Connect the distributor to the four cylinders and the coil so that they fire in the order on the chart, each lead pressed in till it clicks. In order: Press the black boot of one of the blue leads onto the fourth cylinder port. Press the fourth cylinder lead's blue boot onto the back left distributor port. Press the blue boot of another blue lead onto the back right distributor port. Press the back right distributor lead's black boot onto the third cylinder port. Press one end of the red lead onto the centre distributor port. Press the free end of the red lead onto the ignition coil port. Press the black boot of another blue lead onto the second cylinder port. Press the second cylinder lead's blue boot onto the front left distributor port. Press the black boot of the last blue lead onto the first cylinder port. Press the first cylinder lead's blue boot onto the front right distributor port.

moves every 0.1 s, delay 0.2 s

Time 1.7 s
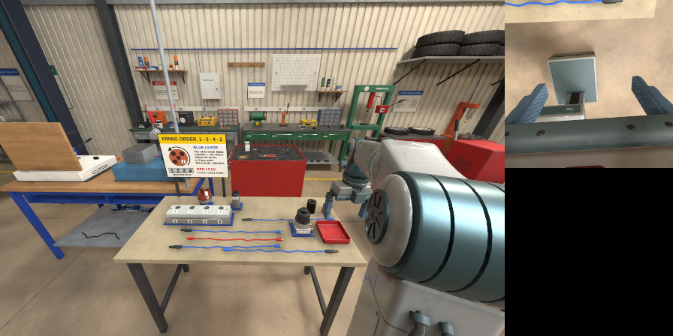C525 R576600360500600500600500503110e542531279

hold
B502500503
B506500512
B512500525
R499500501 B519501538
B525501549
B530502559
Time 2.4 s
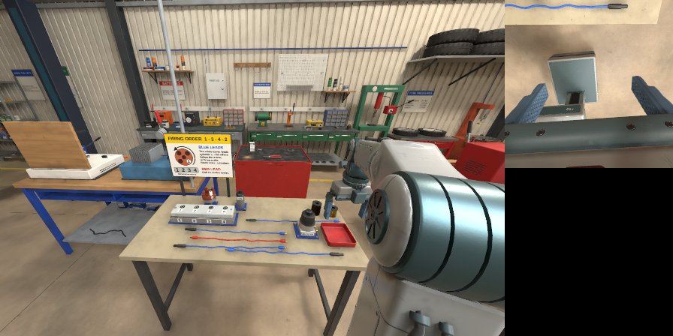C525 R576600360500600500600500503110e541531280

R499500501 B534502566
B537503573
B540503576
B542503580
B542503579
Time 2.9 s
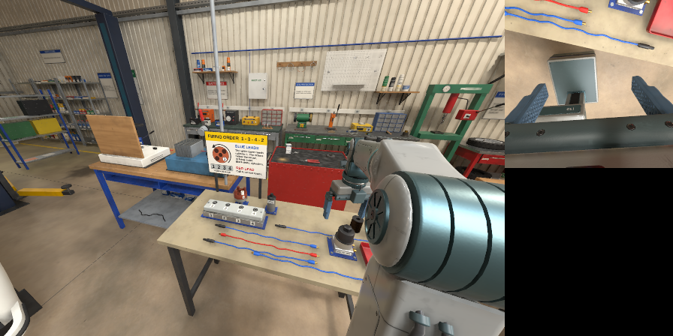C525 R576600360500600500600500503110e542531277

B541503579
B539503576
B536503571
B533502563
R500500499 B529502554
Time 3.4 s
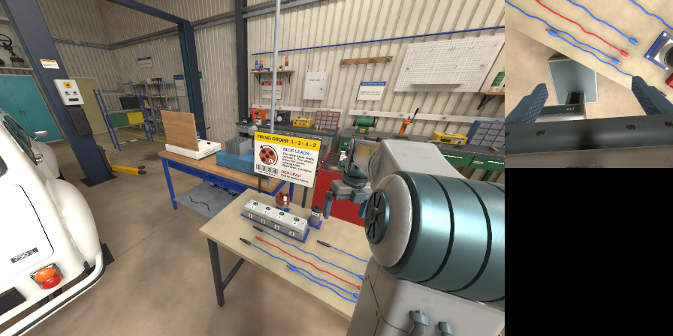C525 R576600360500600500600500503110e542531277

B524501544
B517501534
B511501521
B505501510
R502500499
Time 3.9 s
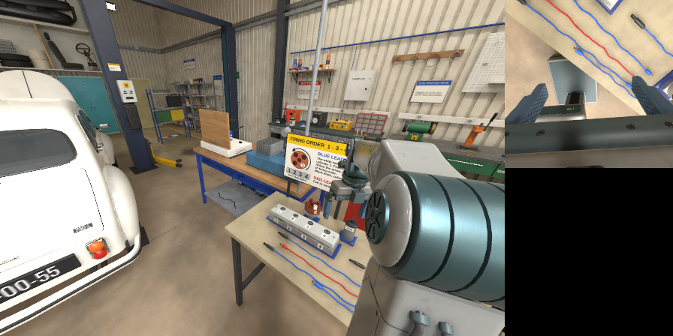C525 R576600360500600500600500503110e542531279

hold
hold
hold
B500500500
R500502500
R500507500e500507500
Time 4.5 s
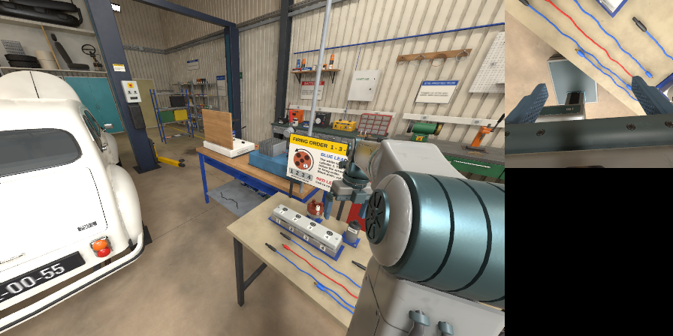C525 R577600360500600500600500503110e542531279

R500513500e500514500
R500518500e500520500
R500522500e500521500
R500527500e500522501
R500525500e500522500
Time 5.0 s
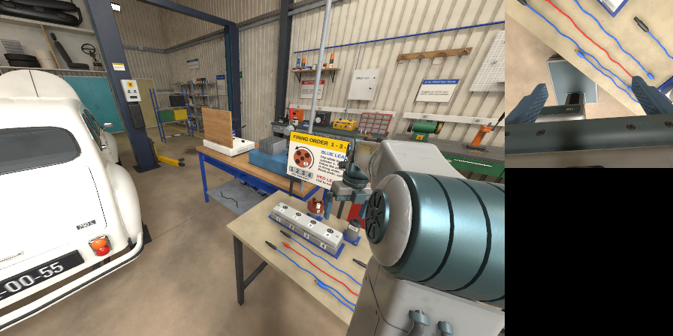C525 R577600360500600500600500503110e542531279

R500524500e500522500
R500522500e500522500
R500522500e500522500
R500521500e500522500
R500520500e500522500
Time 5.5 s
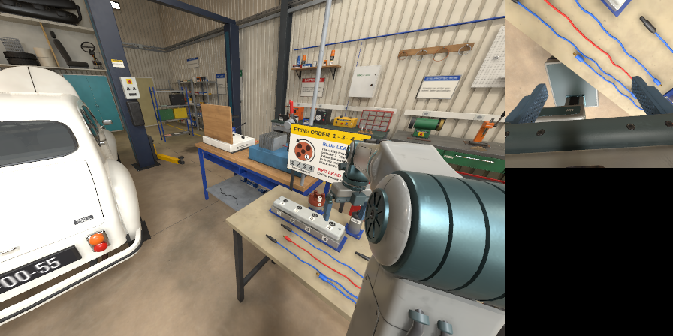C525 R577602360500600500600500503110e542531280

R500521500e500522500
R500522500e500522500
R500522500e500522500
R500521500e500522500
R500522500e500522500
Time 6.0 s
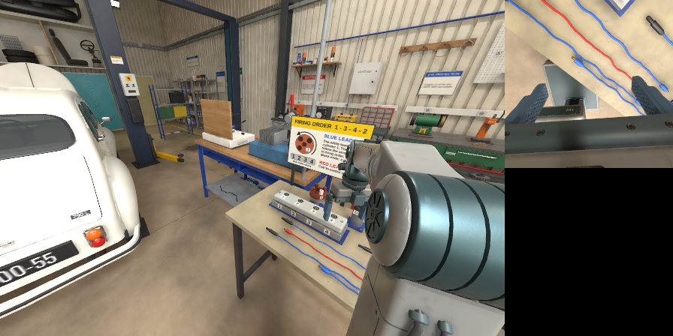C525 R576602360500600500600500503110e542532279

R500522500e500522500
R500521500e500522500
R500521500e500522500
R500522500e500522500
R500519500e500522500
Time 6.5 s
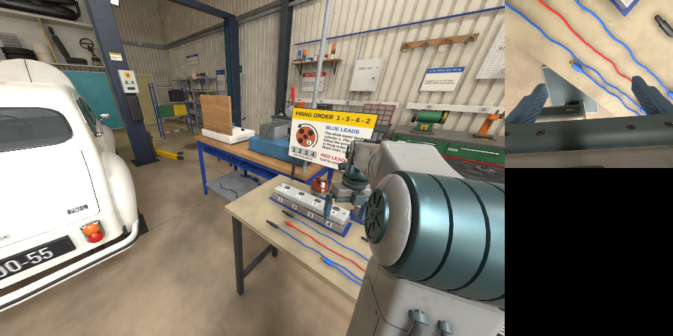C525 R576602360500600500600500503110e542531279

R500514500e500521499
R500508500e500513499
hold
hold
hold
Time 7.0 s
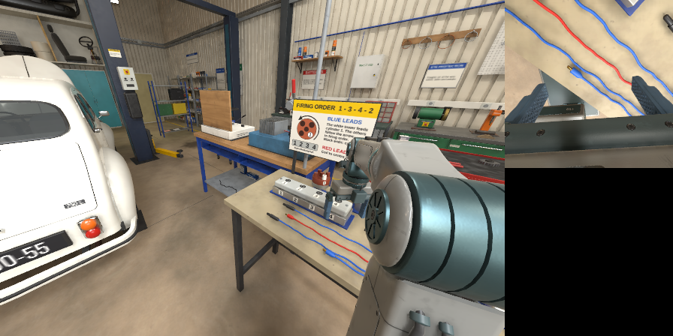C525 R576600360500600500600500503110e542531279

hold
hold
R504501500499504502500
R507503501498509504500
R512504503497515506500
R515505504496520508500
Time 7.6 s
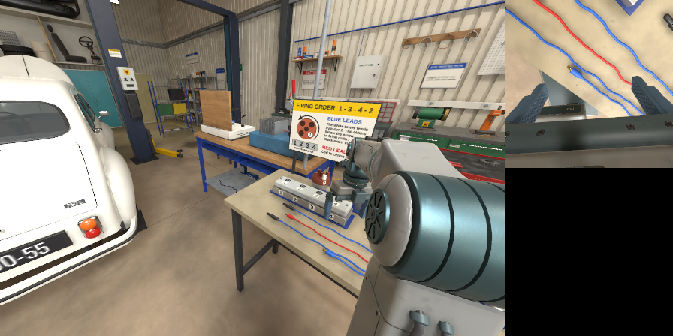C525 R577600360499600499600501501110e542531280

R519506504495525510500
R522507505495528512500
R523507506494530512500
R523507506494530512500
R523506506494530512500
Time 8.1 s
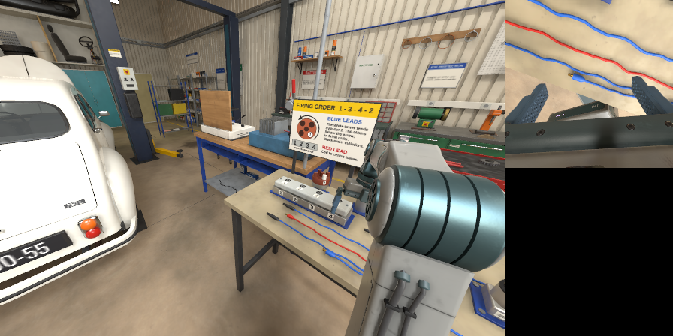C525 R584602361485599496594513468110e549534290

R523506506494530513500
R524506507494530513500
R524506508494530512493
R524506508495530512500
R524507508495531512482
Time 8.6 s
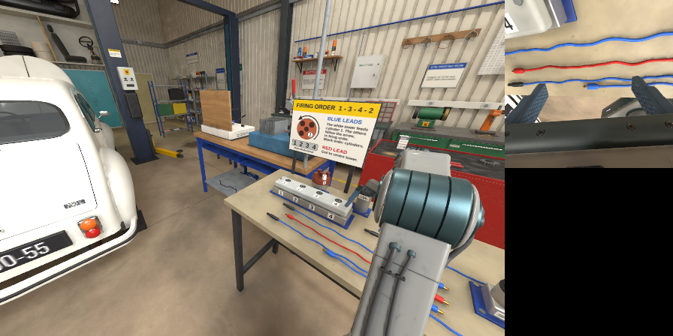C525 R596606365461592500558524422110e561541301

R524507508494531513500
R524507509494530513482
R524508509494530512500
R524510508494530512483
R522514508495530512500
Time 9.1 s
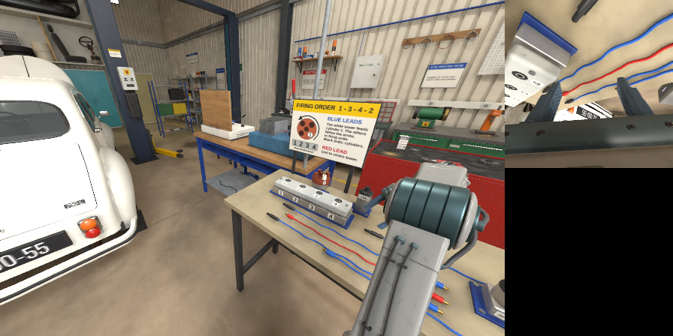C525 R610609369445581519497521402069e572549306

R520517508495529512489
R514517505495526510500
R508517503496521508500
R503516502498514505500
R501515501499507502500
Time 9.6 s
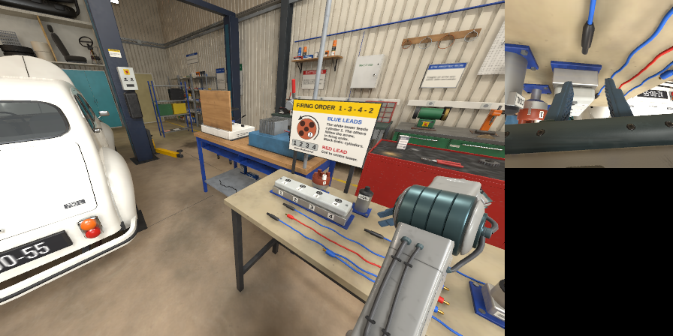C525 R621616373444573539449506414041e579553307

R500510501
R499504501500500500500
R500500500
hold
hold
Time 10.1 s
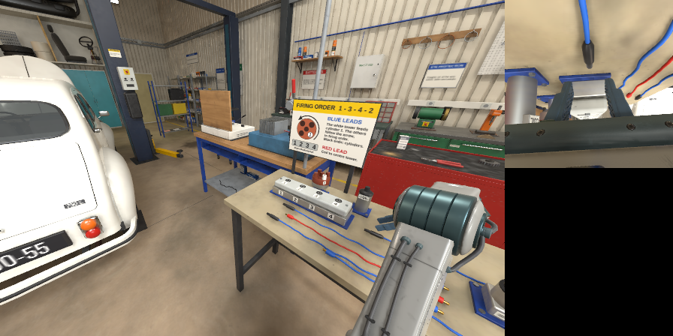C525 R622623374447571546434500425041e579553308

hold
R500504499500500500495
R501509498500501500486
R501515497499501500500
R501518497499501499495
R501518498
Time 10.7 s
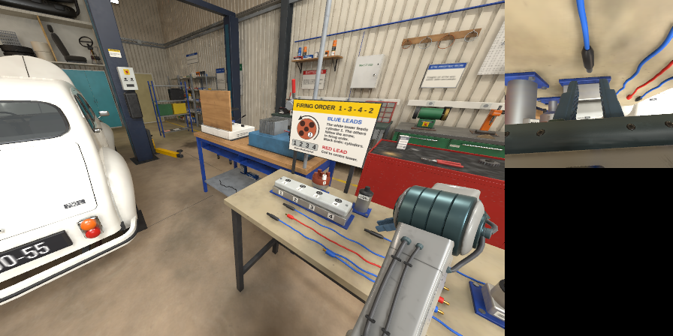C525 R622625373447571547434500425027e579553308

R501516499500501500500
R500512499
R500508500
hold
R500501500500500500478
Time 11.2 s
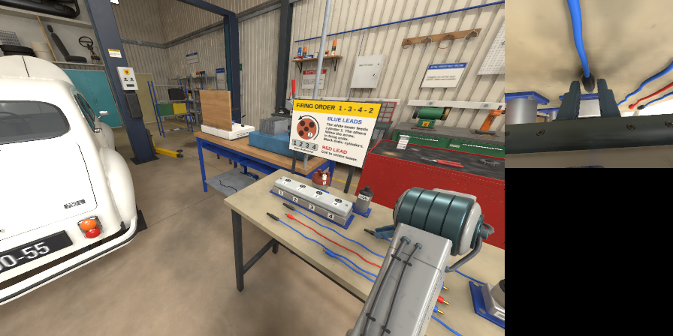C525 R622633372448571547433500426022e581555309

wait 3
R500500500
hold
hold
R500490500
R500480500500499499500
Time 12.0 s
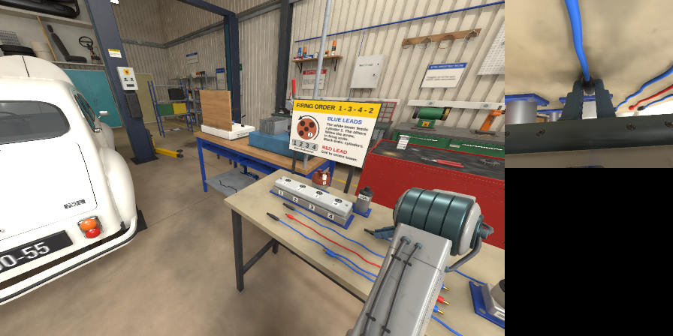C525 R622634372448571547433500426014e581555309

R499472500500496493500
R499470501501491487500
R498467502501485480500
R498466503501482475500
R496466506501480471500
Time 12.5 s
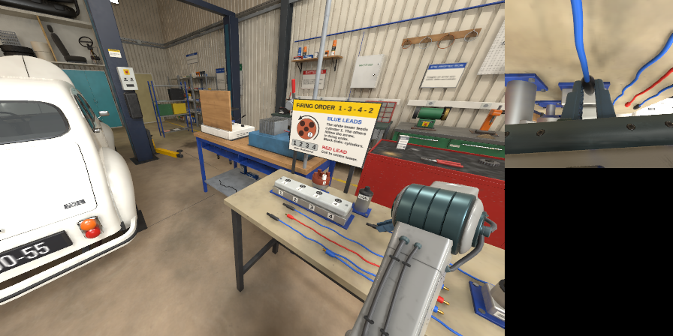C525 R622624373452576544438506422014e577551307

R494467508502479471500
R490470512501479471500
R486473516501480471500
R482477520502480471500
R481481522502480471500
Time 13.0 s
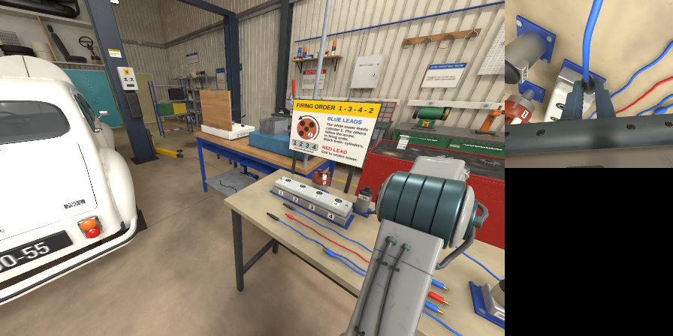C525 R620606376480592533479529407014e562542302

R480484524502480471500
R478486526501479471500
R477489526501479471500
R476491527502480471500
R476494527502480471500
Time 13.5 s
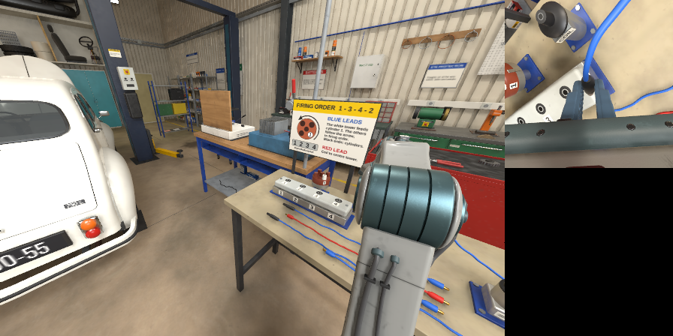C525 R610597388517592535531529409014e548536296

R476498527502480472500
R480507523502484477500
R485514517501488483500
R492519509500494491500
R497519503500498497500
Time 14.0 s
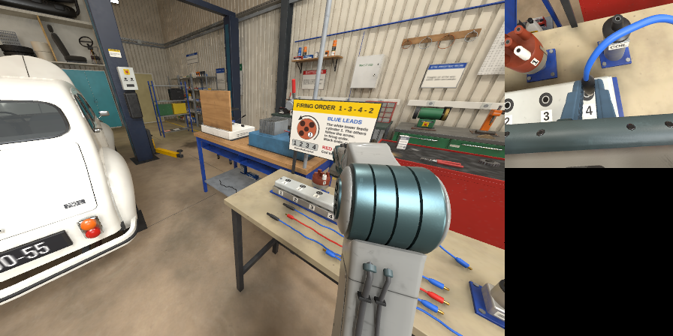C525 R598595402545575549569506428014e538534293

R500513499
hold
R500500499500500500500
hold
R500500500
